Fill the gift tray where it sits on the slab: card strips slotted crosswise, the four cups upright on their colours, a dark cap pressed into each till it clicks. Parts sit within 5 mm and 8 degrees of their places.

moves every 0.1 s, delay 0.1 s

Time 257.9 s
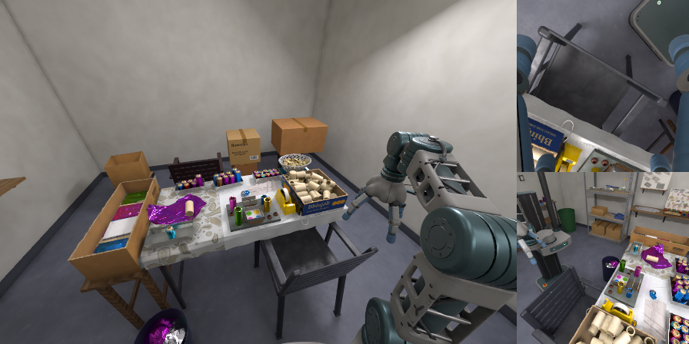C532 R598607355500600500400500497160t500407658i593500658m500593658r407500658e577551287 E498532

hold
B500500502
B498500509
B496500519
B495500528
R499500500 B494500536
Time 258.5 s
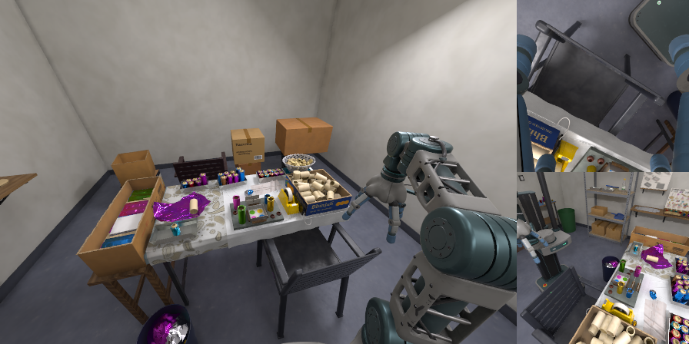C532 R598607355500600500400500497160t500407658i593500658m500593658r407500658e577551287 E498532

R499500501 B492500545
B490500552
R499499500 B489499559
B488499565
B487499569
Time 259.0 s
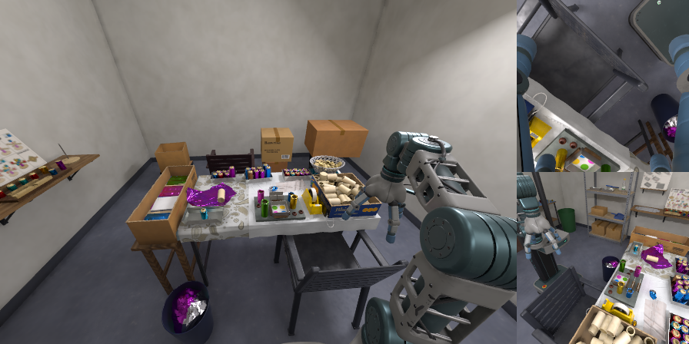C532 R598607355500600500400500497160t500407658i593500658m500593658r407500658e577551287 E498532

B486499573
B486499577
B485499580
B485499582
B485499582
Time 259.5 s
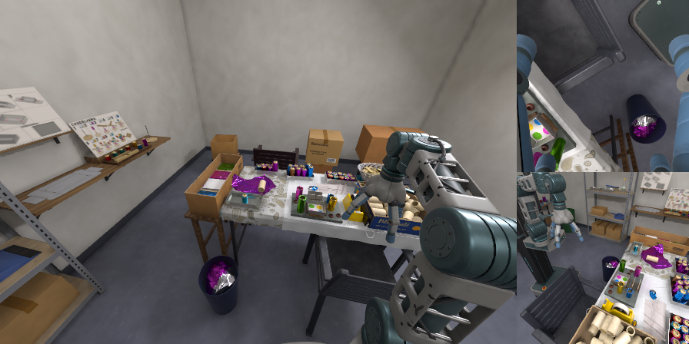C532 R598607355500600500400500497160t500407658i593500658m500593658r407500658e577551287 E498532

R499500500 B485499581
B485499579
R500500500 B485499577
B486499574
B487499569
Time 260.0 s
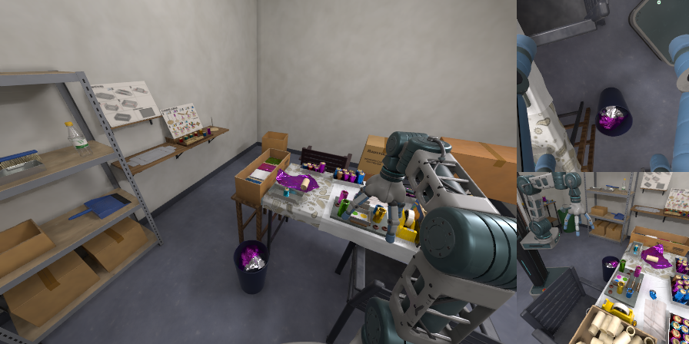C532 R598607355500600500400500497160t500407658i593500658m500593658r407500658e577551287 E498532

B488499563
B489499556
B491499549
R501500500 B493499542
B494499534
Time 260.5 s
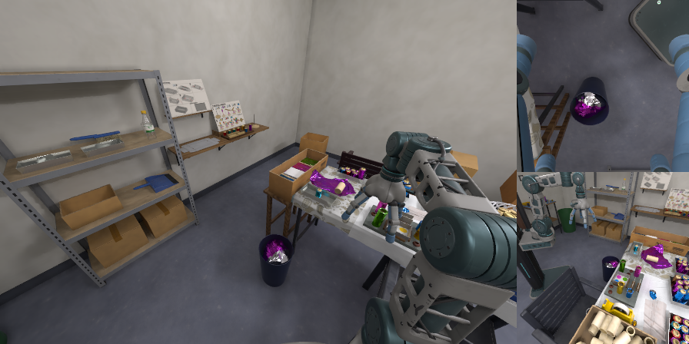C532 R598607355500600500400500497160t500407658i593500658m500593658r407500658e577551287 E498532

B495499525
R501500499 B497500516
B499500507
B505500507
B518500515
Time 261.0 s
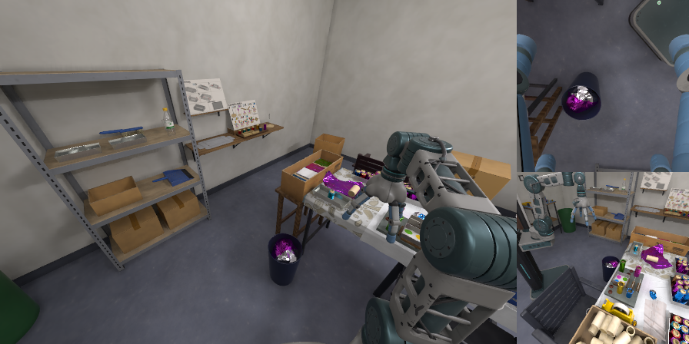C532 R598607355500600500400500497160t500407658i593500658m500593658r407500658e577551287 E498532

B533500529
B545501542
R498500502 B553502551
B557503554
R499500501 B557503553
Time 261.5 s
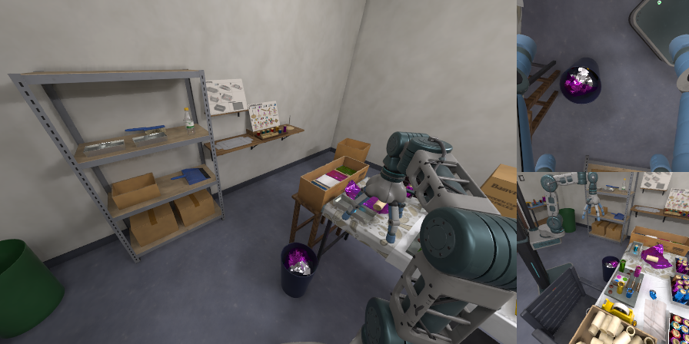C532 R598607355500600500400500497160t500407658i593500658m500593658r407500658e577551287 E498532

B553503548
B546502540
B534501529
B519501516
R502499497
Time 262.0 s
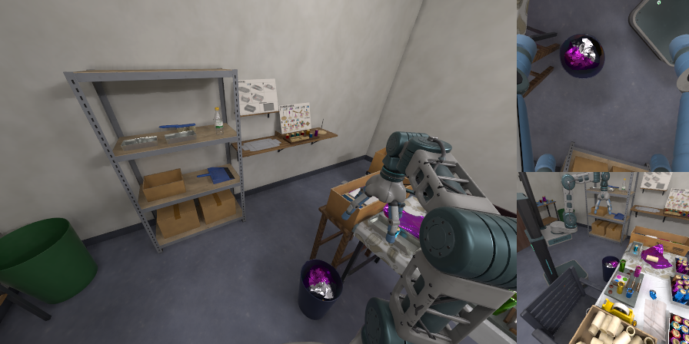C532 R598607355500600500400500497160t500407658i593500658m500593658r407500658e577551286 E498532

B502500494
B502500488
B503500482
B505500478
B506500472
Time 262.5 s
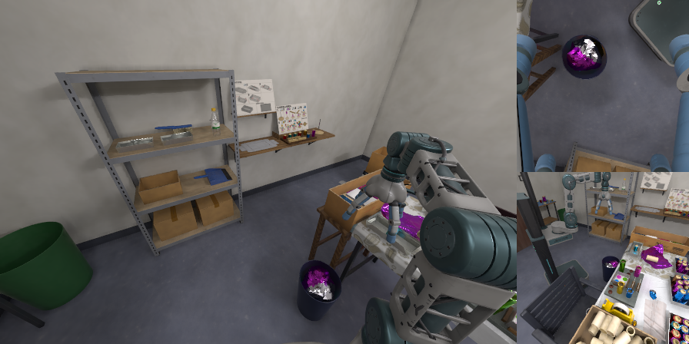C532 R598607355500600500400500497160t500407658i593500658m500593658r407500658e577551287 E498532

R500501500 B507500467
R500500499 B509500462
B510500458
B511500453
B512500448
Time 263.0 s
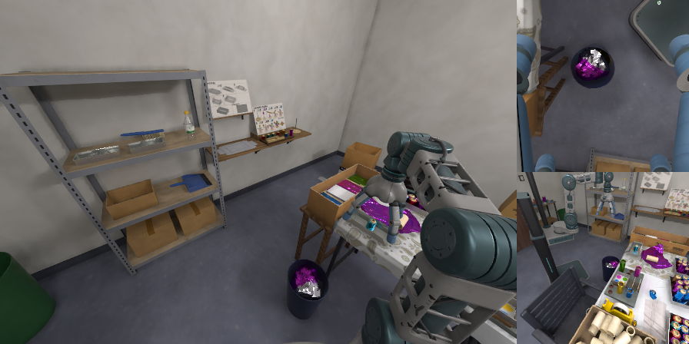C532 R598607355500600500400500497160t500407658i593500658m500593658r407500658e577551287 E498532

R501500500 B513500443
B514500439
B515499436
B516499432
B517499428
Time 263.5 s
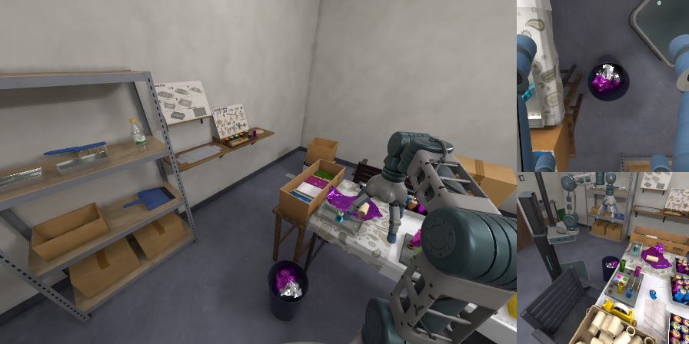C532 R598607355500600500400500497160t500407658i593500658m500593658r407500658e577551287 E498532

B518499425
B519499422
B519499420
R501500499 B519499417
R501500499 B519499415
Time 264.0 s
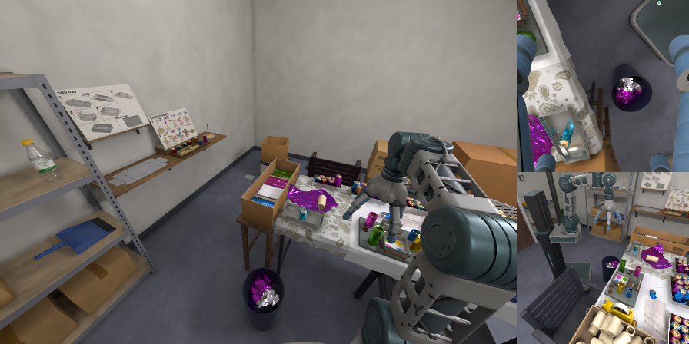C532 R598607355500600500400500497160t500407658i593500658m500593658r407500658e577551287 E498532

B520498414
B521498413
B521498413
B520498413
B520498413
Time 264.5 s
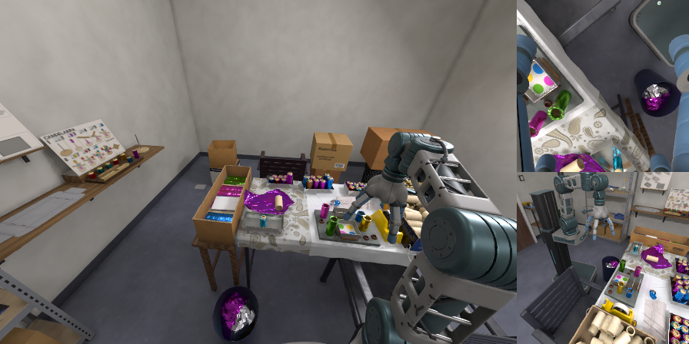C532 R599607355500600500400500497160t500407658i593500658m500593658r407500658e577551286 E498532

B520498414
B520498416
B520498417
B519498419
B519498421
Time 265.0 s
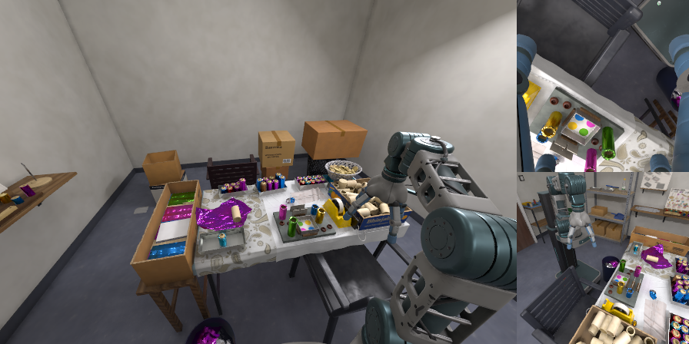C532 R599607355500600500400500497160t500407658i593500658m500593658r407500658e577551286 E498532

B518498424
B518498427
B517499430
B516499434
B515499436
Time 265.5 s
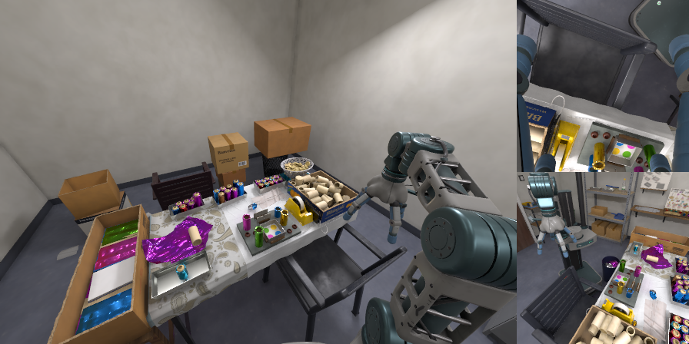C532 R599607355500600500400500497160t500407658i593500658m500593658r407500658e577551286 E498532

R499499500 B514499439
B513499444
B512499449
B511499453
R500500500 B510499457
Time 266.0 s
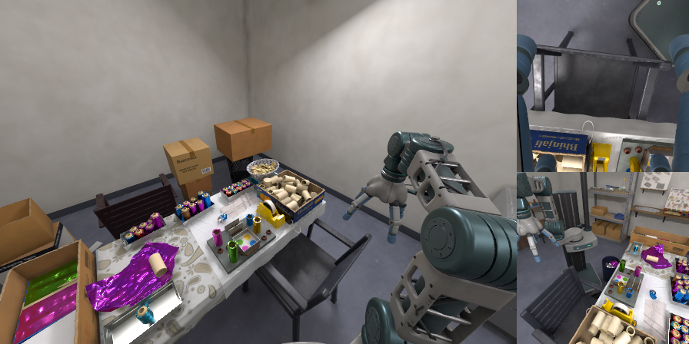C532 R598607355500600500400500497160t500407658i593500658m500593658r407500658e577551286 E498532

B509499462
B508499468
B506499473
R499500500 B505499479
B504499484
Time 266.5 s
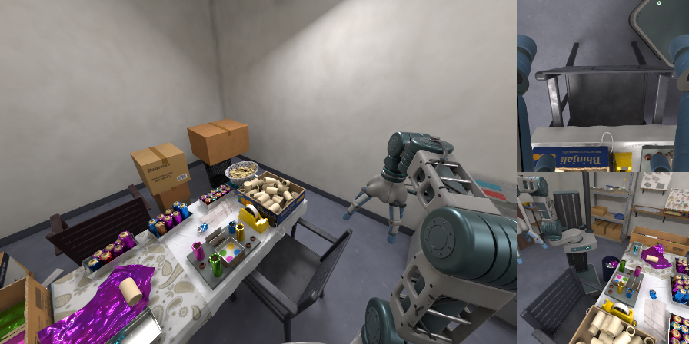C532 R598607355500600500400500497160t500407658i593500658m500593658r407500658e577551287 E498532

R499500501 B503499489
hold
hold
hold
B500500500 E504504
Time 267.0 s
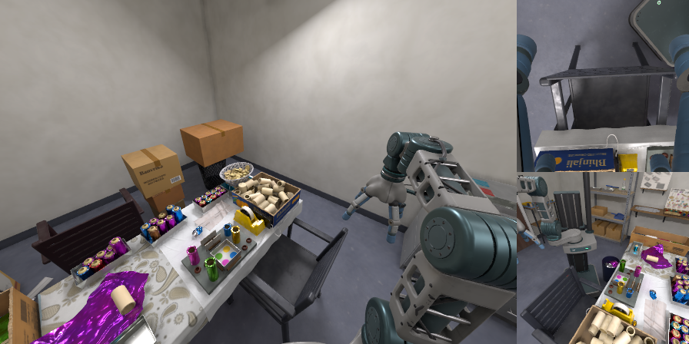C532 R598607355500600500400500497160t500407658i593500658m500593658r407500658e577551287 E498532

E523524
E549552
E571575
E575579
E556560
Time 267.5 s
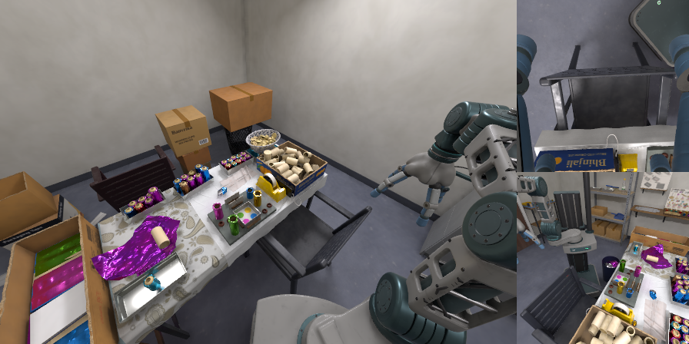C547 R627601330500600500402500522160t500407658i593500658m500593658r407500658e589545269 E512547

hold
hold
hold
hold
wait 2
R492502503
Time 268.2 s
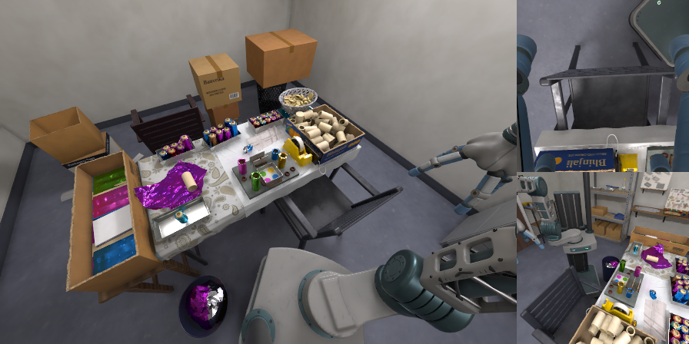C554 R637599317500600500405500532160t500407658i593500658m500593658r407500658e593543261 E519554

R483505508
R469509514
R459512518
R453513521500499500500
R452514522
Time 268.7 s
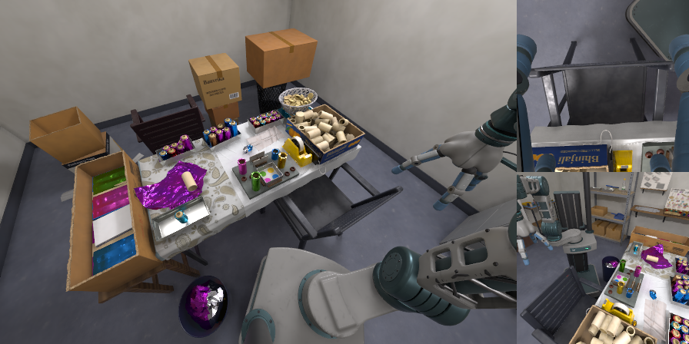C554 R623603324500600500405500532160t500407658i593500658m500593658r407500658e588542261 E519554

R452514522
R451514521
R451514522500499500500
R451514522
R451514522500499501500
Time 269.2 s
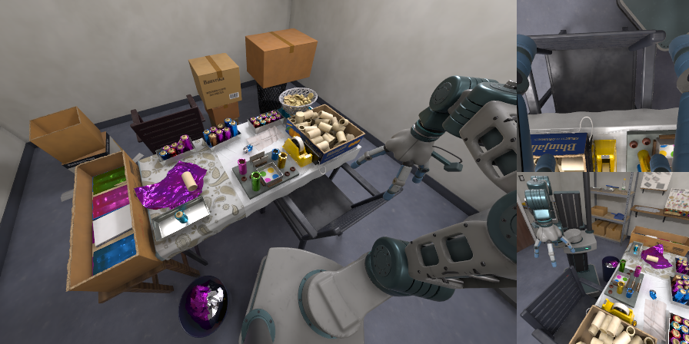C554 R598611335501600500405501531160t500407658i593500658m500593658r407500658e583542265 E519554

R452514521
R452514521500499501500
R451514522
R451514522
R452515521500499500500
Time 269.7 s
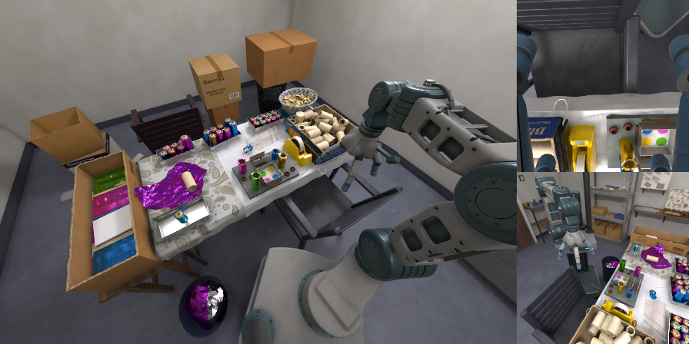C554 R572618347500600500405501530160t500407658i593500658m500593658r407500658e578542278 E519554

R452514522
R451514522501499501500
R451514522501499501500
R452514522e480506531
R452514522
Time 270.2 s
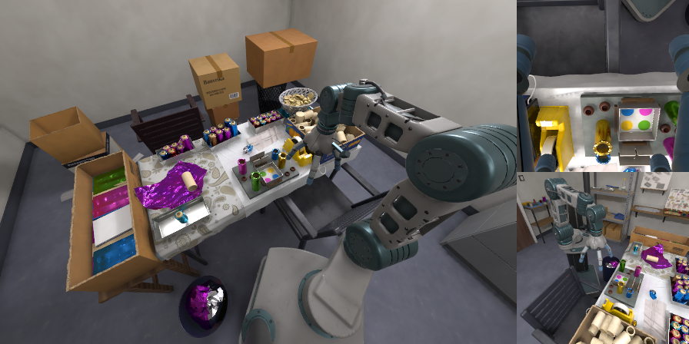C554 R546626358500600500404500529160t500407658i593500658m500593658r407500658e568544294 E519554

R452514521
R452514521501499500500
R455514520
R465510516
R477507511500499501500
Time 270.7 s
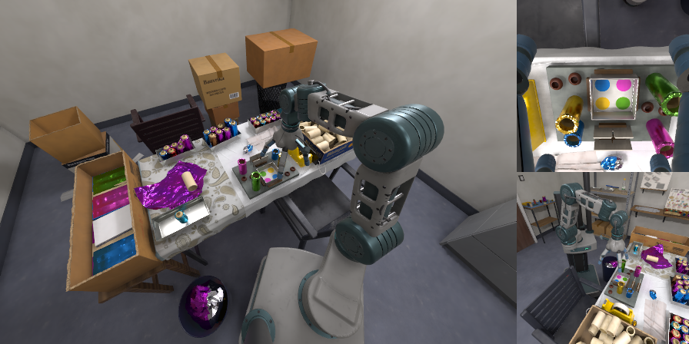C554 R522633369501600500404501528160t500407658i593500658m500593658r407500658e553549309 E519554

R489503505
hold
hold
hold
hold
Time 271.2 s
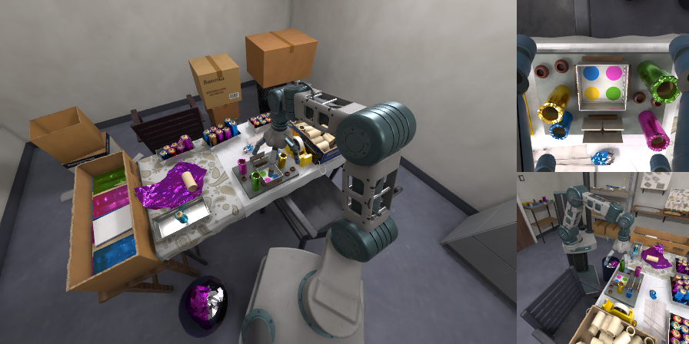C554 R518634371500600500404500527160t500407658i593500658m500593658r407500658e551550311 E519554

Rt500505500i500500499m500500499r500500499
Rt500525506i484500505m500484505r516500505
Rt500529506
Rt500530504i483500505m500483505r517500505
Rt500530500i483500503m500483503r517500503
Rt500529498i483500503m500483503r517500503
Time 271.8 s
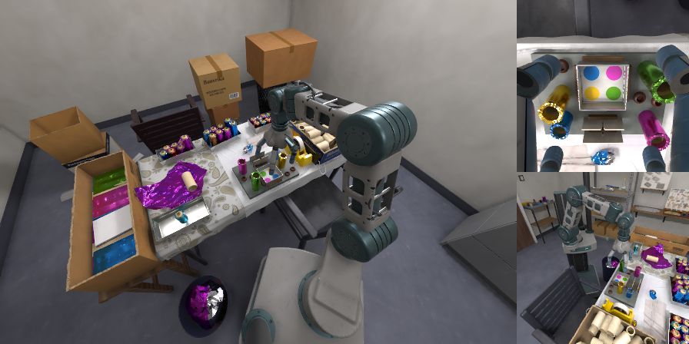C554 R518634371500600500404500527117t500440664i577500663m500577663r423500663e551550311 E519554

Rt500529495i483500502m500483502r517500502
Rt500523495i483500501m500483501r517500501
Ri483500500m500483500r517500500
Rt500506498i483500499m500483499r517500499
Ri483500498m500483498r517500498
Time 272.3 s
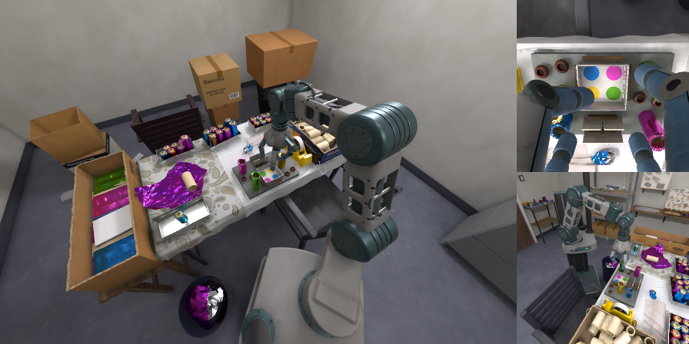C554 R518634371500600500404500527055t500477658i551500665m500551665r449500665e551550311 E519554

Ri483500498m500483498r517500498
Ri484500497m500484497r516500497
R499502502500503500500t500499500i484500494m500484494r516500494
R497505505500509500500
R495508509500514500500
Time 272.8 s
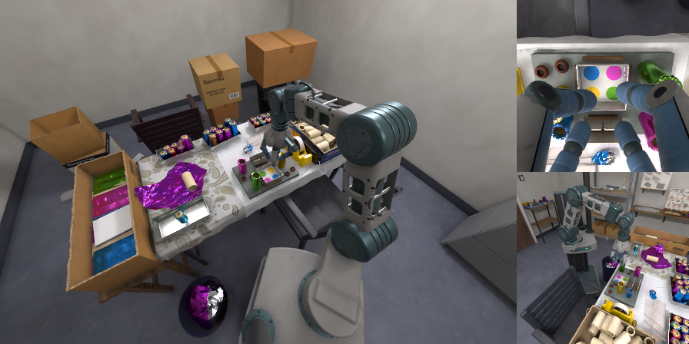C554 R517635372500600500405500530030t500478657i527500660m500527660r473500660e551550312 E519554

R494510511501517500500
R493511512501519500500
R493511511500519500500
R493511512500519500500
R493511512500519500500
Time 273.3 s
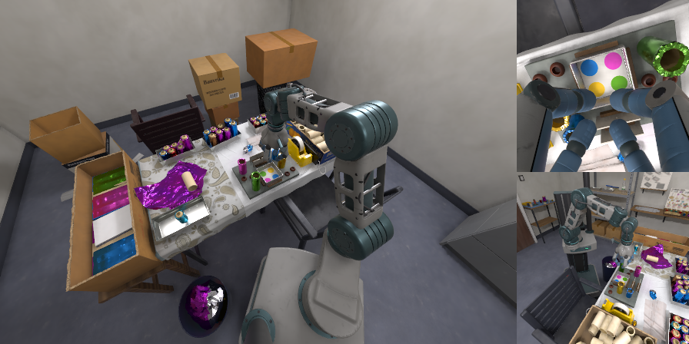C554 R514640378500600500419500559027t500477657i523500658m500523658r477500658e546553318 E519554

R494511511500519500500
R493510511501519500500
R494511512501519500500
R493511512500519500500
R494511512500519500500
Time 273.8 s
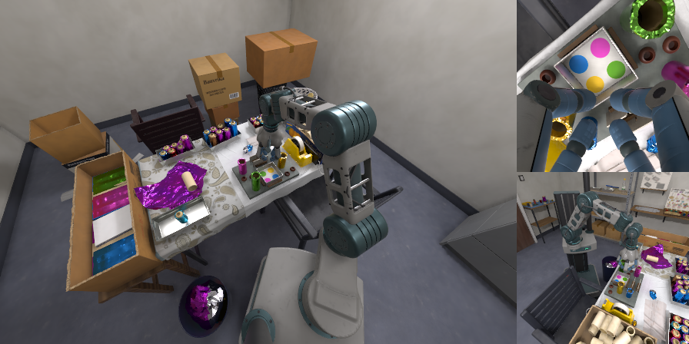C554 R511646384500600500444500583027t500477657i523500658m500523658r477500658e541557324 E519554

R493510512501519500500
R493510511501519500500
R493511511500519500500
R494511512500519500500
R494511512501519500500
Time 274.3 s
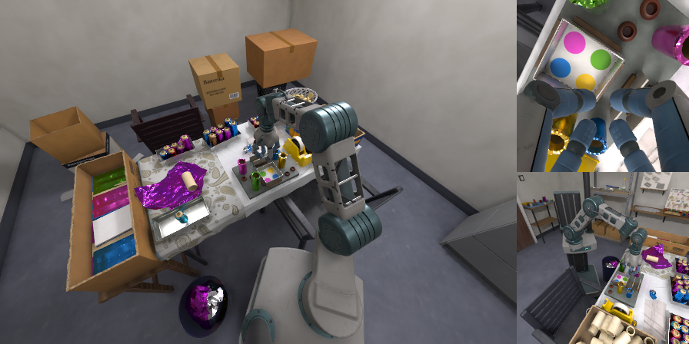C554 R507652390500600499477501597027t500477657i523500658m500523658r477500658e536562330 E519554

R494511511501519500500
R493511511500519500500
R493511512500519500500
R493511512501519500500
R494512510501516500500
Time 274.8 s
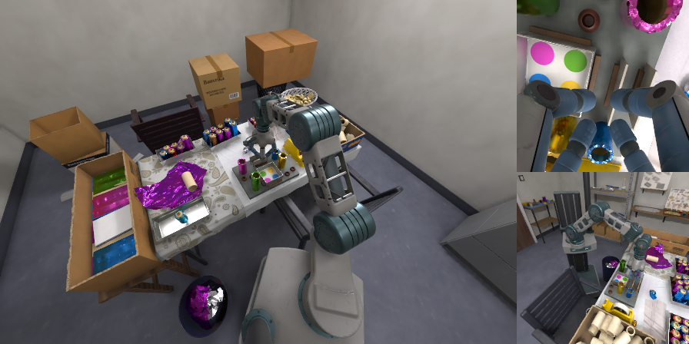C554 R504658396501600499512501599027t500477657i523500658m500523658r477500658e531567336 E519554

R496514508500512500500
R498512505500507501500
R499506502
R500501500501501500500
hold
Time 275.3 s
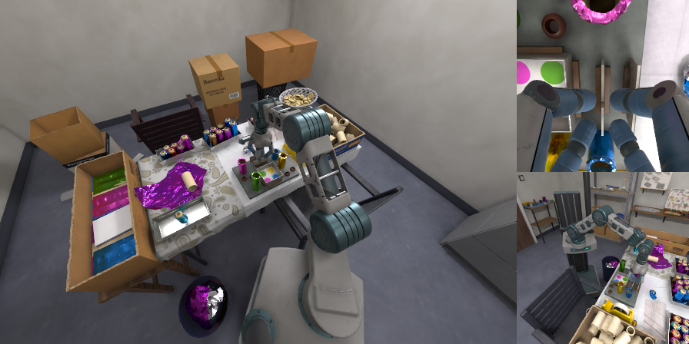C554 R502663399500600500527500596027t500477657i523500658m500523658r477500658e529570338 E519554

hold
R501507500
R501514500e502508503
R500518500
R500516500
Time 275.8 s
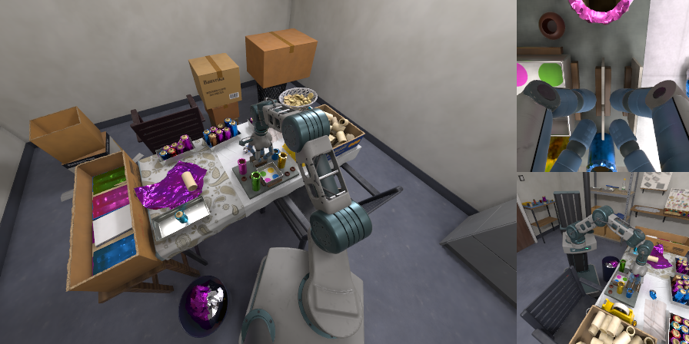C554 R502667399500600500527500596027t500477657i523500658m500523658r477500658e530573339 E519554

R500510499
R500504500
hold
hold
hold
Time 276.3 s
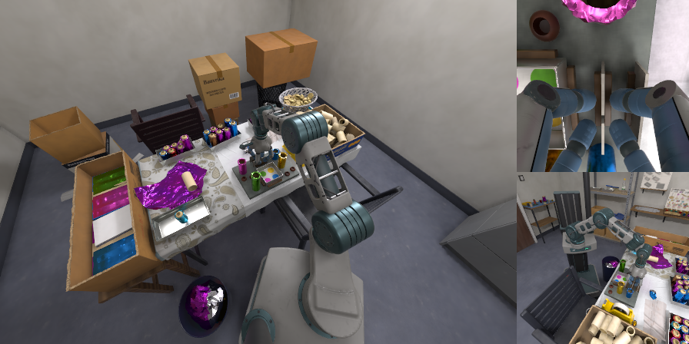C554 R502670399500600500527500596027t500477657i523500658m500523658r477500658e529574340 E519554

Rt500505500i495500500m500495500r505500500
hold
Rt500505500i495500500m500495500r505500500
Rt500505500i495500500m500495500r505500500
Rt500503499i495500498m500495498r505500498
Rt500502500i497500500m500497500r503500500
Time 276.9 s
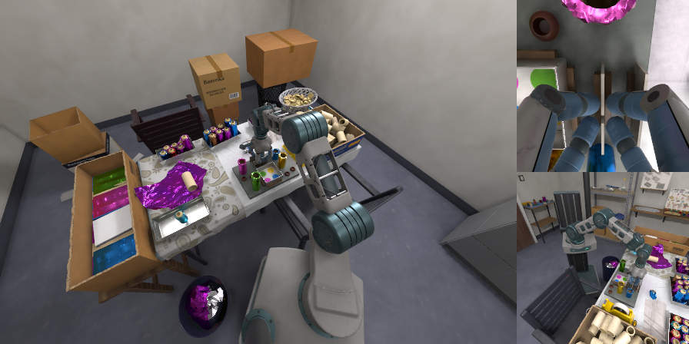C554 R502670399500600500527500596013t500484658i517500658m500517658r483500658e529574340 E519554

Rt500503499i495500498m500495498r505500498
Rt500505497i492500496m500492496r508500496
Rt500506497i490500495m500490495r510500495
Ri493500496m500493496r507500496
Rm500493496r507500496
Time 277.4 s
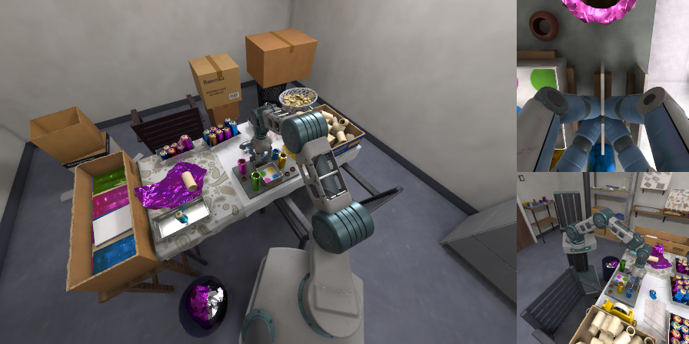C554 R502670399500600500527500596006t500487656i512500656m500513656r487500656e529574340 E519554

Ri493500496
R500496500
R500490499
R503481495500498500500
R506473489500496500500
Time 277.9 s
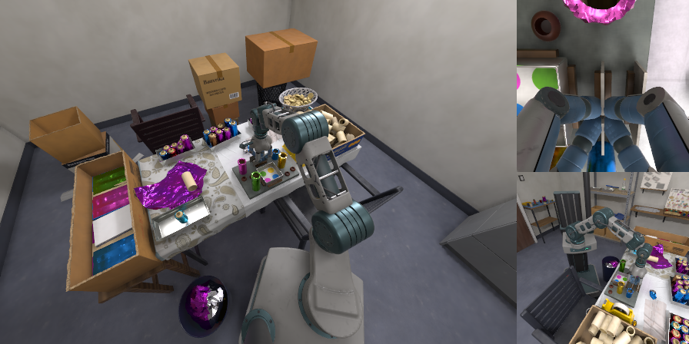C554 R502667399500600500527500596006t500487656i512500656m500513656r487500656e530572338 E519554

R512474480500493500500
R517482469500490500500
R521491464499489500500
R520496465499489500500
R515501473499491500500
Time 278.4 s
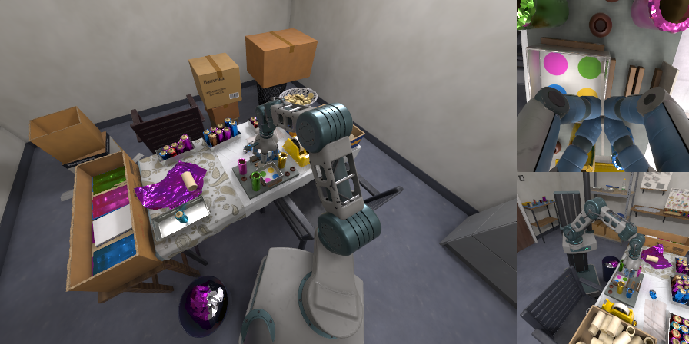C554 R510658385500600501512499599006t500487656i512500656m500513656r487500656e539559326 E519554

R509506484499494500500
R505507493
hold
hold
hold
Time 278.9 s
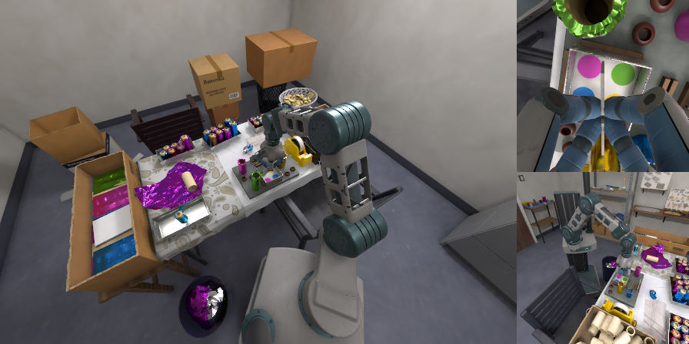C554 R513660379500600500504500600006t500487656i512500656m500513656r487500656e542557324 E519554

R500500500
R500501499
R500506499
R501511500500502500500
R501512501500508500500
R500510500500513500500
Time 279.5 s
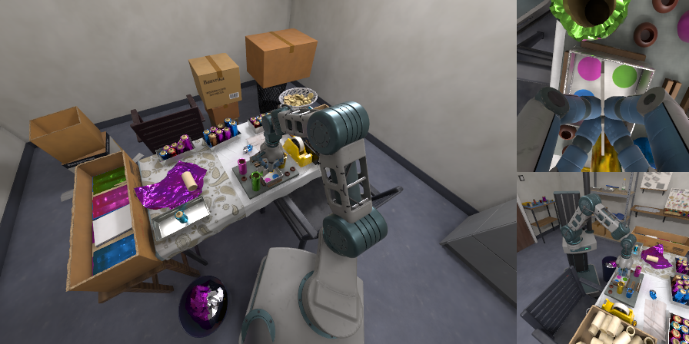C554 R514663379500600500507500600006t500487656i512500656m500513656r487500656e541559326 E519554

R500510500500515500500
R500510500501514500500
R500511500501509500500
R500510500
hold
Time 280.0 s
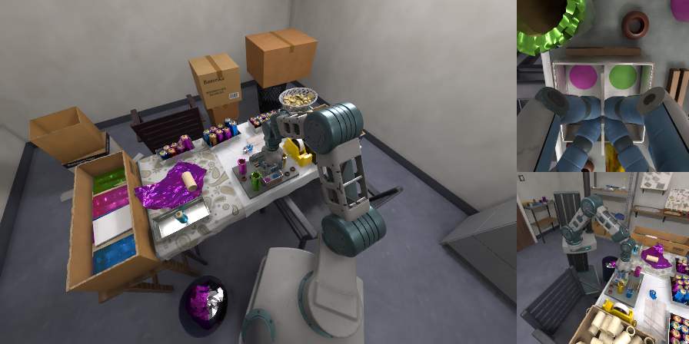C554 R513669379500600500528500596006t500487656i512500656m500513656r487500656e539560328 E519554

R500502500
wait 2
Rt500503499i495500498m500495498r505500498
Rt500501499i498500499m500498499r502500499
Rt500499500i501500500m500501500r499500500
Rt500497500i503500500m500503500r497500500
Rt500495500i505500500m500505500r495500500
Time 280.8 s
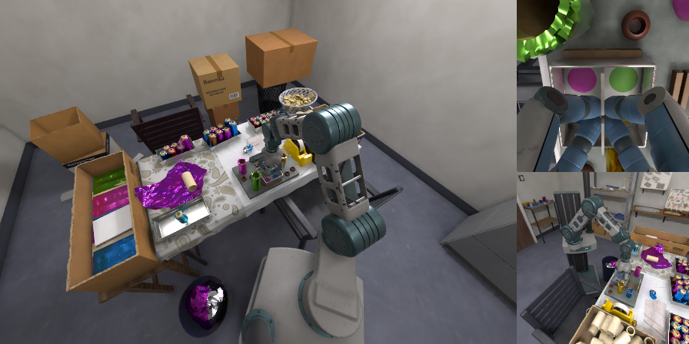C554 R513670379500600500528500596009t500486656i514500656m500514656r486500656e539560328 E519554

Rt500492501i508500501m500508501r492500501
Rt500493501i507500501m500507501r493500501
Rt500496501
R501498500
R501491500
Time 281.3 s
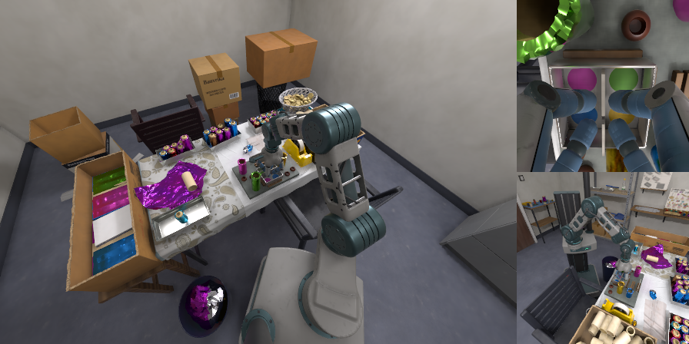C554 R513669379500600500528500596025t500478657i522500657m500522657r478500657e539560328 E519554

R500482500
R497470503
R493463507
R484472518
R474488528
